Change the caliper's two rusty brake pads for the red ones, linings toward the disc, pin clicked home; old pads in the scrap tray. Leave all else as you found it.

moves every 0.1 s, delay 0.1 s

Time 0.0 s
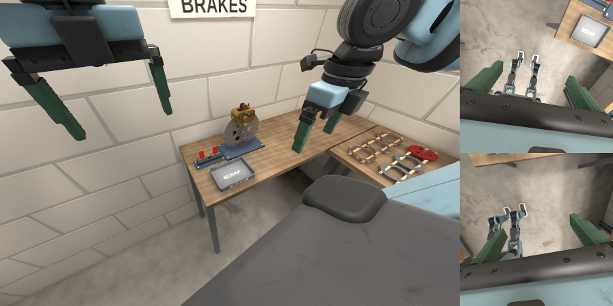C542 R549556319500600500582500558110e622508295 L462532301499600500582501557110e419494239 E465543

hold
B500499500
B501497500
B502494499
B503491498
B504487498
B504484498
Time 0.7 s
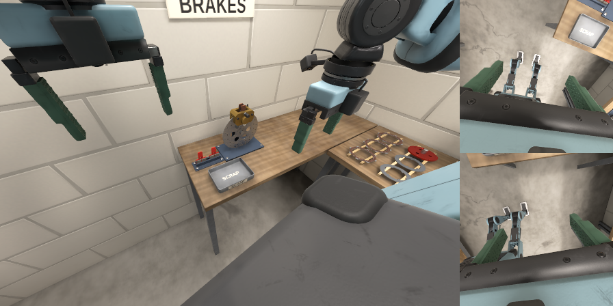C542 R549556319500600500582500558110e622508295 L462532301499600500582501557110e420494239 E465543

B505481498
B506479497
B507476496
B508474496
B508472496
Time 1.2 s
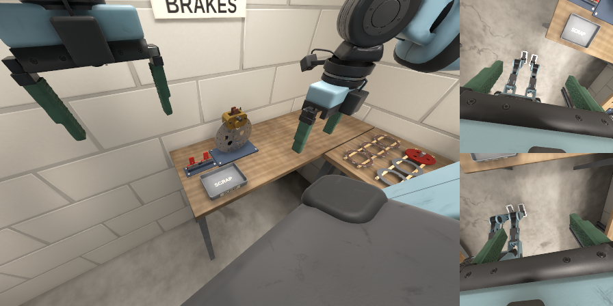C542 R549556319500600500582500558110e622508295 L462532301499600500582501557110e420494239 E465543

B509470496
B510467495
B510466495
B510465495
B510463495
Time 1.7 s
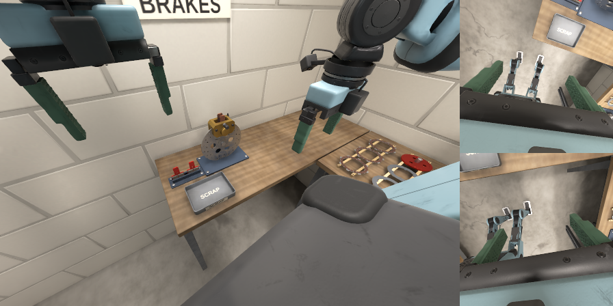C542 R549556319500600500582500558110e622508295 L462532301499600500582501557110e419494239 E465543

B511462495
B511461495
B511461494
B511461494
B512461494
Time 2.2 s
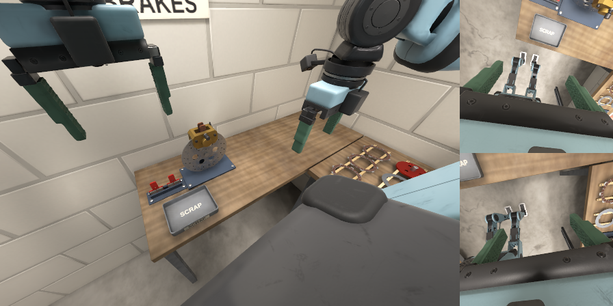C542 R549556319500600499582500558110e622508295 L462532301499600500582501557110e419494239 E465543

B512461495
B511461495
B511462494
B510463494
B510464495
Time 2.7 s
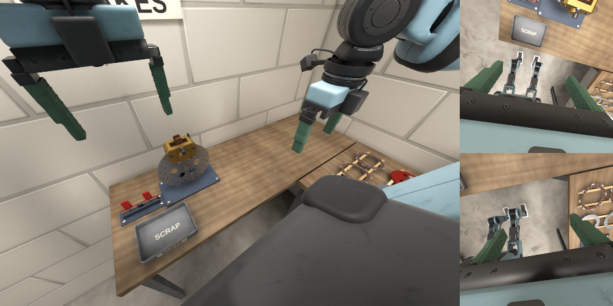C542 R549556319500600499582500558110e622508295 L462532301499600500582501557110e419494239 E465543

B510466496
B510468495
B509469495
B508471496
B507474497
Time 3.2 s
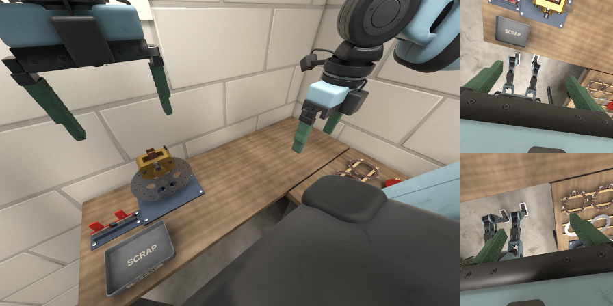C542 R549556319500600499582500558110e622508295 L462532301499600500582501557110e420494239 E465543

B507476497
B506479497
B506481497
B505484497
B504487498
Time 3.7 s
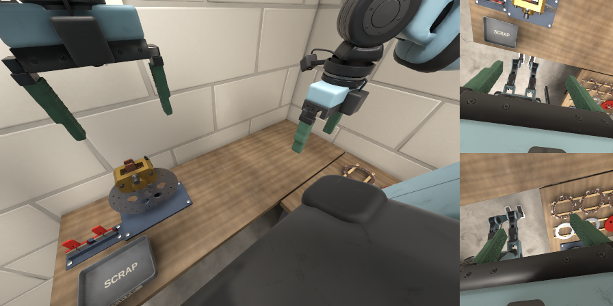C542 R549556319500600499582500558110e622508295 L462532301499600500582501557110e419494239 E465543

B503491499
B502494499
B501497499
hold
hold
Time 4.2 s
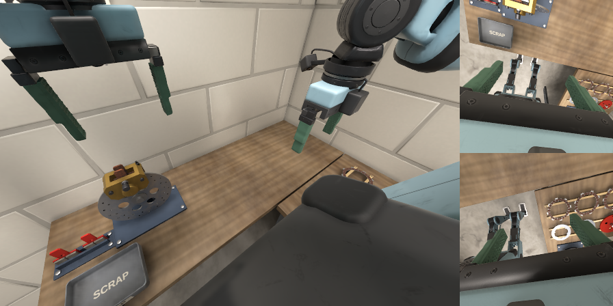C542 R549556319500600499582500558110e622508295 L462532301499600500582501557110e419494239 E465543

hold
E508500
E530501
E563502
E596502
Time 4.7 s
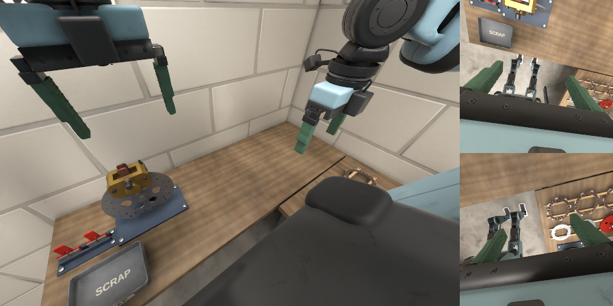C542 R552556317500600499584500555110e624508290 L465532302499600500584501554110e420494242 E467543

E619503
E628503
E619503
E595502
E560501
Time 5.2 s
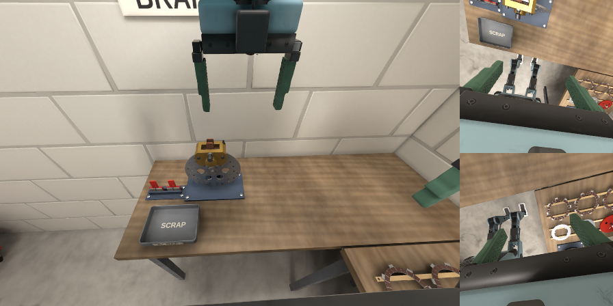C543 R592556274500600500600500499110e638508212 L511532310499600500600501498110e440493284 E501544

hold
hold
hold
hold
hold
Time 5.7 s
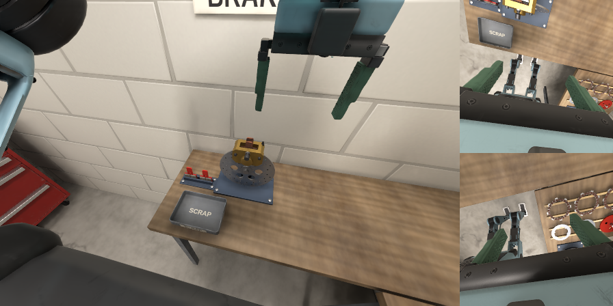C543 R600556254500600500598500478110e631508183 L528532305499600500597501477110e453493296 E513544

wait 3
R501500500500501501500
R502500500501501501500
R504499501502502502500
R505499501502503503500
R506500501502504503500
R506500501502504503500
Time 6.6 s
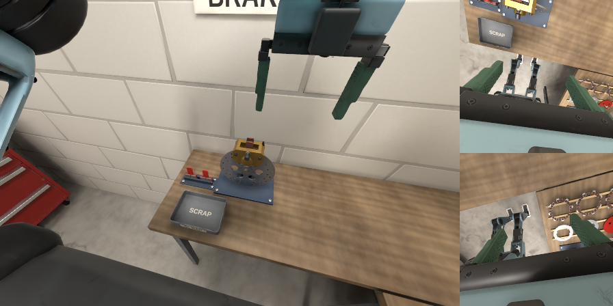C543 R601555254496600502597504475110e632511182 L528532305499600500597501477110e453493296 E513544

R507500502502504504500
R507500503503504505500
R507501504503505506500
R507501504503505507500e506521498
R506502505503504507500e507524501
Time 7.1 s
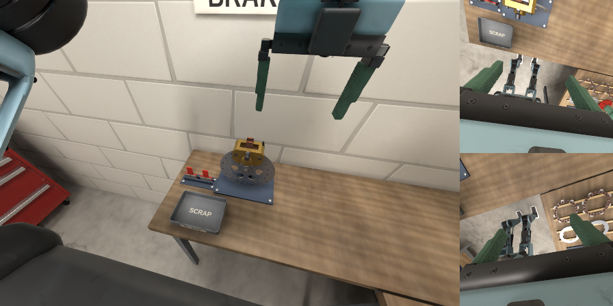C543 R605556255488599507594514468110e635519180 L528532305499600500597501477110e453493296 E513544

R506502507503503507500e507524504
R505503509502503507500e508525507
R503503510502503507500e507523509
R502503512502502507500e507524513
R500502514501501506500e507523517
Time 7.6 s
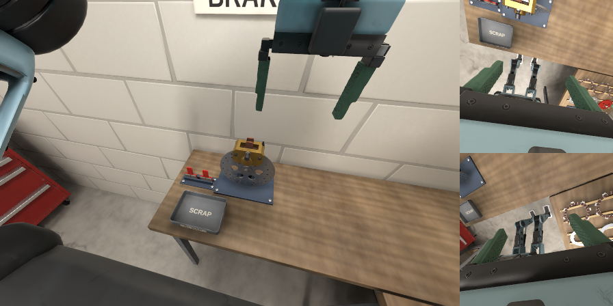C543 R607557259475596514589528463110e639532182 L528531305500600500597501477110e453493295 E513544

R498501516501500505500e506519521
R496502517500499505500e505518523
R495500518500498505500e504515525 Le500500500
R493498519500497503500e504511527
R491496521500497502500e503507531
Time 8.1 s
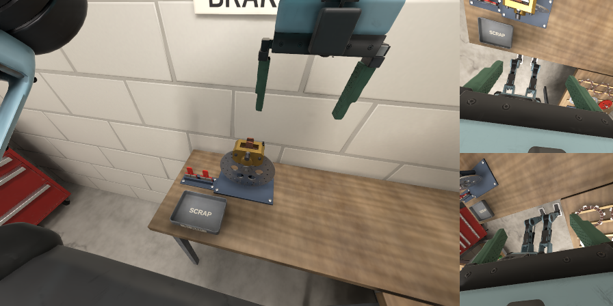C543 R606558268465593515585538464110e642543194 L528531305500600500597501477110e453493296 E513544

R490495521499497500500e501502532
R490494520499497499500e500498530
R489492519499497498500e498493530
R489491518499497497500e497492530
R489489518499497496500e496487528
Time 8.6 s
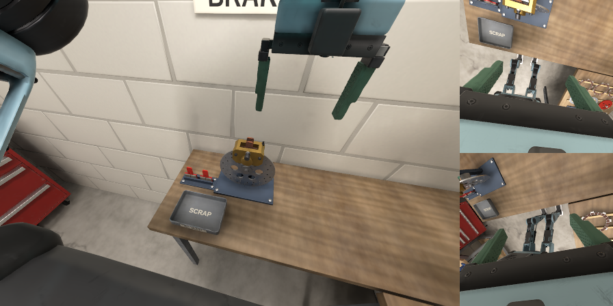C543 R601554279465593511587537468110e642543211 L528532305499600500597501477110e453494296 E513544

R490490517498498495500e495484526
R490487515499498494500e494481524
R491487513499498493500e493481522
R492487512499499492500e492480519 Le499498499
R493487511500500492500e492479515
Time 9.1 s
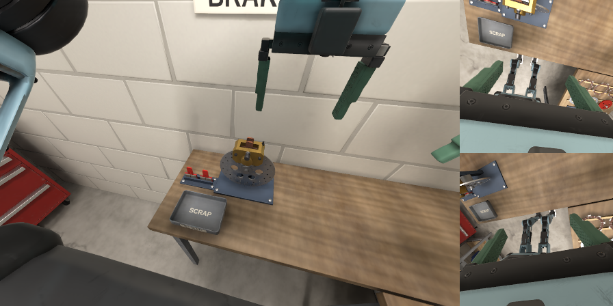C543 R596548288474596507592527471110e639535225 L528532306499600500597501477110e453494296 E513544

R494488509500500493500e492482514
R495486508500501493500e492481511
R496488507499501493500e492481509
R497489506500501493500e492481507
R498490504500501494500e493485506
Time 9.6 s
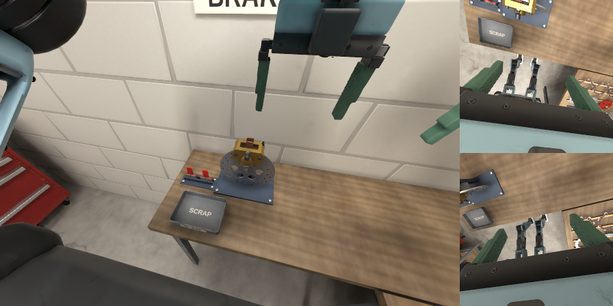C543 R593541292488599506595513471110e635524232 L528532305499600500597501477110e453493295 E513544

R499491503500501495500e494487504
R499493503500501496500e495489503
R499495502
R499497501500500498500
hold
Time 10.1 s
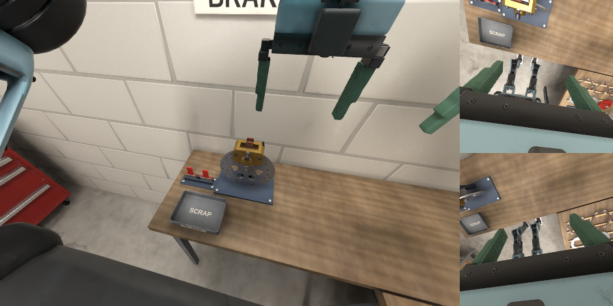C543 R592537294496600506595505469110e632517234 L528532305499600500597501477110e453493295 E513544

hold
hold
R495503502503500500497 L499502502500503500497
R488507504505500499500 L498505505500506500489
R477514508509500497490 L497509509500511500500
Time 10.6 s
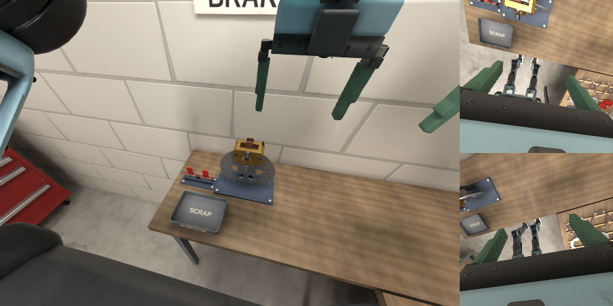C543 R591537295497600507595505469107e631517234 L528532306499600500597501476107e453493296 E513544

R466519513513500496478 L496512513500516500487
R459523515516499495500e495499510 L494517517500521500500
R456524515518499494489e492497514 L493520520500525500488
R455524515519499494500e488497520 L492521521500526500500
R455524516518499495488e483496526 L493520521500527499487
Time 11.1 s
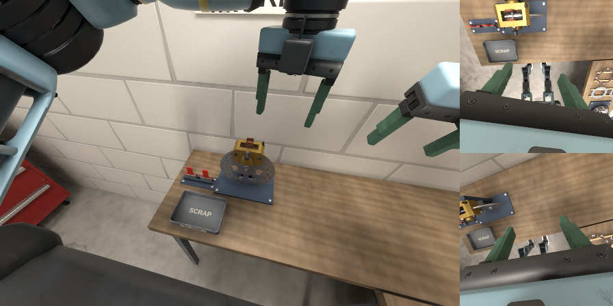C543 R573547301506595531596504471074e629517239 L525539313499600500584501445073e451500301 E513544

R455525516518499495500 L493521521500527499500
R455524515518499495489 L493521521500527500488
R455524514518499495500 L492522521500527500500
R455523514518499495491e459499541 L492521521500526500487e496516508
R454523515519499495500e451501542 L493521521501526500500e496513506
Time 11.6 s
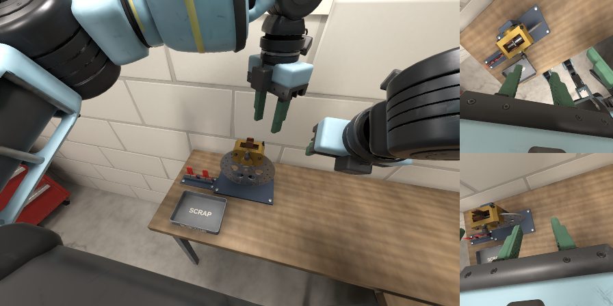C543 R549561309514578561596503473051e616516257 L522551325500600499547500412048e447511307 E513544

R454523514519499494493e445507542 L493521521501527500488
R454522514518499495500e440511538 L493521521500527500500
R455522514518499495495e437512532 L493520520500526500492
R458520512517499495500 L493518518501523500500
R462518509516499495500 L494515514500520500497
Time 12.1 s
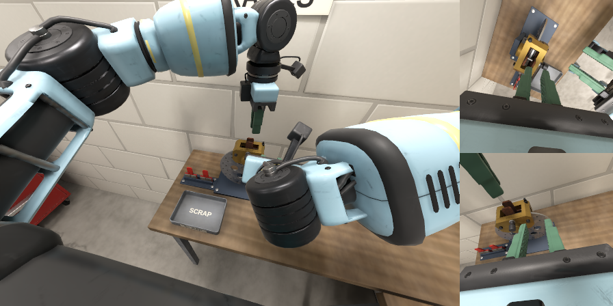C543 R524573317520551583597502476029e585519278 L518562336500600500499500400015e446518311 E513544

R472512507512500497500 L497508510500513500500
R483509504507500498500 L499507506500508500500
R493504502 L500503503
hold
hold
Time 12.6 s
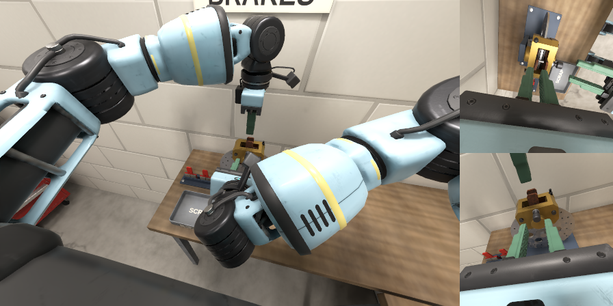C543 R511579320522534591597501476029e566526284 L516566341500600499477499403012e445522312 E513544

hold
R502501506500499500500 L501502500
R504503512500499499500e506497499 L501504500501500500503
R506505515e506497499 L502508500
R505505516499499500500e506500499 L502509500500500500494
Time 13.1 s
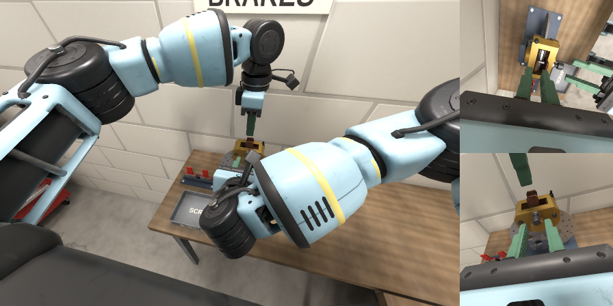C543 R512580324522534592597500477029e568526285 L516568341500600500477500403015e445523312 E513544

R504506515e506503500 L502510499
R503503512e503500499 L501504500e501499501
R501502506e501501500
L500499500
L500504499
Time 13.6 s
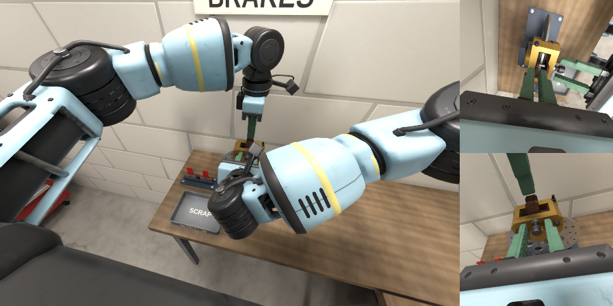C543 R514583330521535591598500478029e570526284 L517571341500600500477500403008e446524312 E513544

hold
hold
L500500500
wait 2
R500500500500500500471 L500505500
L500509500501501501500
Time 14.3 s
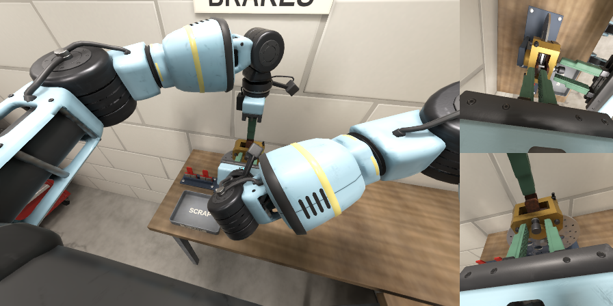C543 R514582330521535591598500478029e570526284 L517571341500600500477500403008e446524312 E513544

L500512500
L500512500500500500500
L500511500
L499507501
L500503500
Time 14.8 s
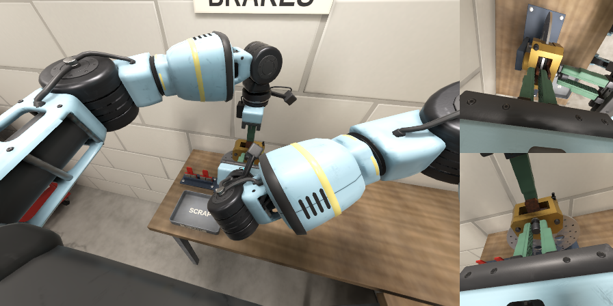C543 R514582330521535591598500478014e570526284 L517577341499600500476500403008e445527313 E513544

L500501500
R499500496
R498500492
R497500486
R496500481
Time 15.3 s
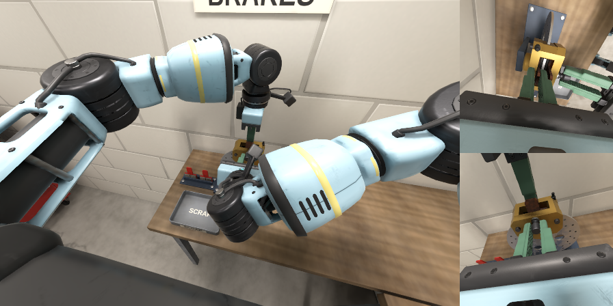C543 R513582328521534592598500478014e570526284 L517578341499600500476500403008e445528313 E513544

R495500480
R496499481e491499500
R496500483
R497500486
R498500492
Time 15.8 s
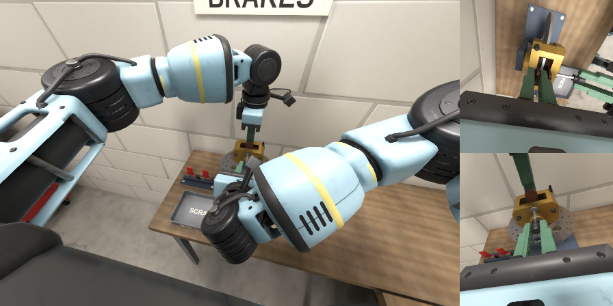C543 R512583321521535591598500478014e567527285 L517578342499600501476500403008e445528313 E513544

R499499497
hold
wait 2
L500500500500500500491
hold
hold
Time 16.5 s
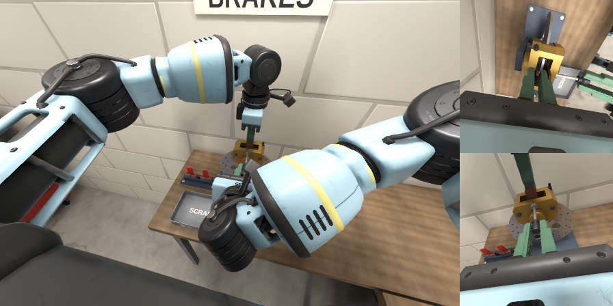C543 R511583320521535591598500478014e566528285 L517578341499600501476500403008e445528313 E513544

hold
L500497500
L500491500
L500482500
L500475500
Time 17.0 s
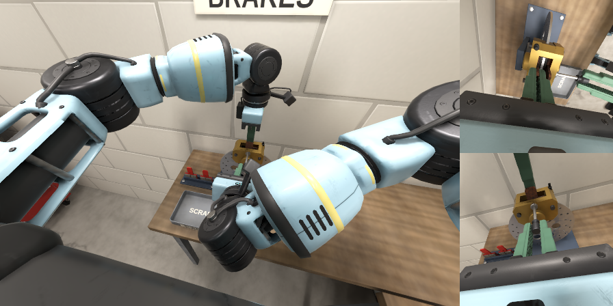C543 R511583320521535591598500478014e566528285 L517576341499600500476500403003e446527313 E513544

L500469500
L498465499e503480494
L487470499
L470483498
L456495498
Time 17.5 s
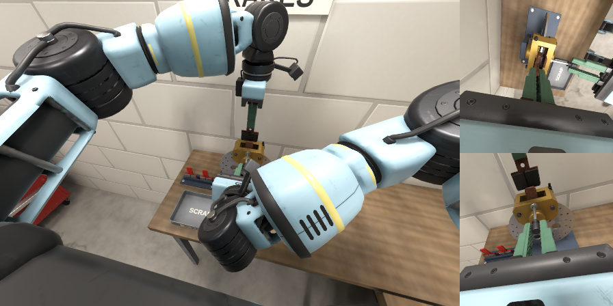C543 R511583320521535591598500478014e566527285 L515561341499600501476500403003e445519311 E513544

L450501498
L449505496499500500500e450505497
L449508494498500501500e452505494
L451515491497500501500e455507492
L455523488494500501500
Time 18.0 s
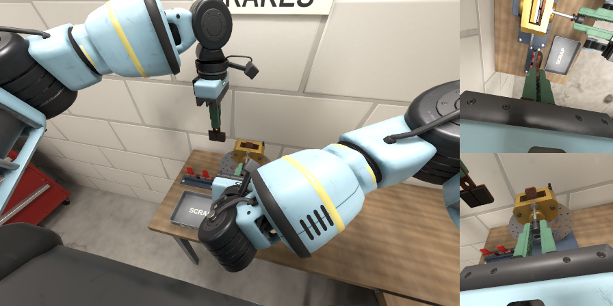C543 R511583320521535591598500478014e566527285 L489561340499600500476500403003e419521310 E513544

L463532484492500502500
L472538480490500503500
L481543477489500503500
L488545476489500502500e489521499
L491546476488500502500e493522500
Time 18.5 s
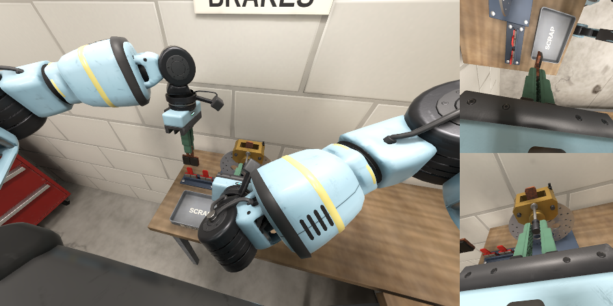C543 R511583319521535591598500478014e566527285 L471579330495599485477484404003e403531307 E513544

L492546476488500503500e496523501
L492544477488500503500e498522501
L492541479489500502500e498521500
L494533483492500502500
L496522488495500501500
